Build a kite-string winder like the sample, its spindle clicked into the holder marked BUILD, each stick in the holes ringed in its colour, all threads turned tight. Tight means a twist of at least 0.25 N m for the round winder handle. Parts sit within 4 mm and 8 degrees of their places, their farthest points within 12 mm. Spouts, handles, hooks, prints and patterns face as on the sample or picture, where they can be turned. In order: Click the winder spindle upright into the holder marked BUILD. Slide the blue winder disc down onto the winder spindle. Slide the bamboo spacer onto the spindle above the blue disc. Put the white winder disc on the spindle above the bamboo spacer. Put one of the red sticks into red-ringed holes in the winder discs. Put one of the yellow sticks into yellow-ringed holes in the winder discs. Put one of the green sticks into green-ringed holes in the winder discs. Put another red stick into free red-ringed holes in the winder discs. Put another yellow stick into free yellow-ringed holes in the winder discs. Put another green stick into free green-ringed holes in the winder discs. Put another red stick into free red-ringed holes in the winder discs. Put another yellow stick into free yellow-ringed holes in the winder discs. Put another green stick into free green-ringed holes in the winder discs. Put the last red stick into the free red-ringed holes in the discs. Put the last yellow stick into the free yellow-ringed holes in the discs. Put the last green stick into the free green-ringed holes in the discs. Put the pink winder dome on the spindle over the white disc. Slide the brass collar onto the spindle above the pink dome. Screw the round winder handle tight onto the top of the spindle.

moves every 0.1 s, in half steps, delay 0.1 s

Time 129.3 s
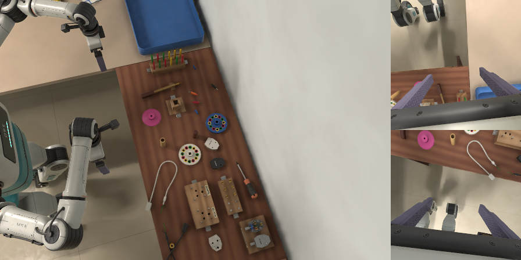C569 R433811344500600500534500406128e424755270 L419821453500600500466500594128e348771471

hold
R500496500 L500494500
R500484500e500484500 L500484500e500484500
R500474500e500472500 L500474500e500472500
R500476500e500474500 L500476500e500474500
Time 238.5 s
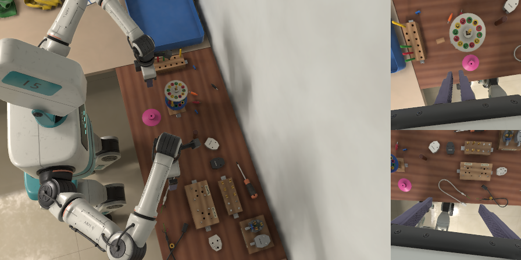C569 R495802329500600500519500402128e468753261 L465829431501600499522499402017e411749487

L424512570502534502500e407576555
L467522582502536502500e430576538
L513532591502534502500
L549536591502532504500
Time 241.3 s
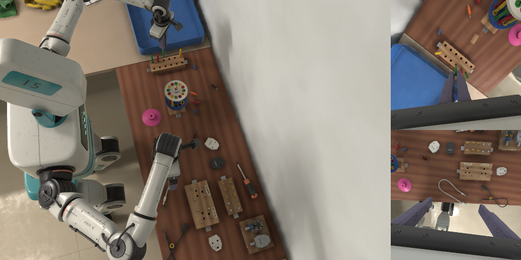C569 R495802329500600500519500402128e468752261 L484836481500600500457500410007e409765493

L511416453500510502500
L518436425500516502500e533460476
L521446411500520502500
L521446407500520500500
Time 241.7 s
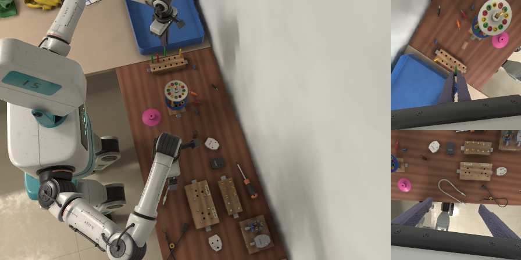C569 R495802329500600500519500402128e468752261 L486819469500600500449500414007e413758489

L521446409498520500500
L523444411498520500500
L523444409500520500500
L523446409500520500500e543460448
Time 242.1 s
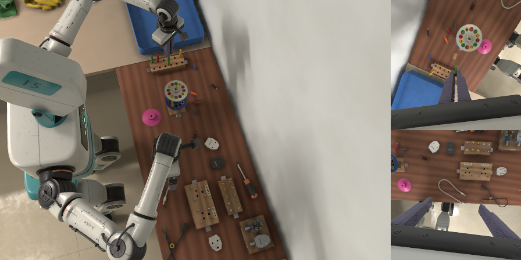C569 R495802329500600500519500402128e468752261 L491807449500600500436500423007e422751482

L523450407500520500500
L523458407498522500500
L523484405498524500500
L521514409500522500500
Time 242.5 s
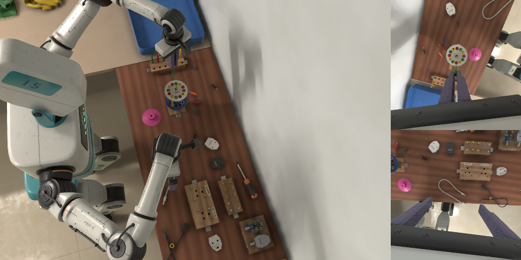C569 R495802329500600500519500402128e468752261 L496797429500600500424500434007e433743470

L516544433500516498500
L510558459498510498500
L505558482e510516501
L502546494498502500500
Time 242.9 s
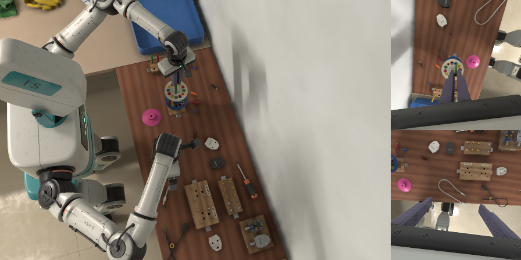C569 R495802329500600500519500402128e468752261 L499808416500600500418500443007e441746462

L500526498
hold
hold
hold
L500508502502500500500
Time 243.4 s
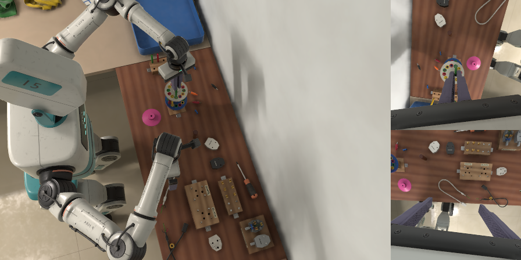C569 R495802329500600500519500402128e468752261 L499812415500600500417500444007e441747463

L502520504
L502530502502500500500
L500538500
L500554500
